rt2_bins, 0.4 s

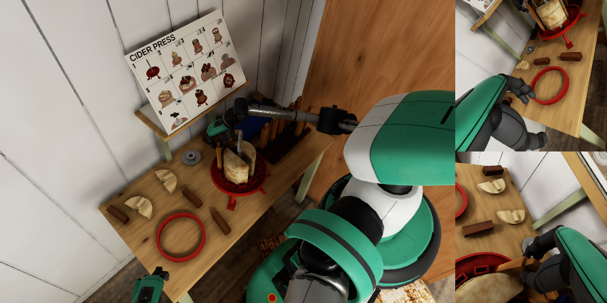R 577 2 260, -9 -6 -99, 81 57 -11, 13, tips 15 32 125, 24 60 126, 6 60 125, -10 42 56, -22 42 51. L 302 500 261, 9 -8 -99, -68 72 -12, 58, tips 15 -10 124, 24 -83 125, 6 -83 125, -10 -40 66, -21 -39 60. Base. Camera 38 474 1168, 43 -42 -80, -71 -71 -1

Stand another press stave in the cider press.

0 128 128 120 128 128 128 255 128 128 128 128 128 128 128 128 128 128 128 128 128 128 128 128 128 128 128 128 128 101 128 128 128 128 128 128 128 128 128 128 128 128 128 128 128 128 128 128
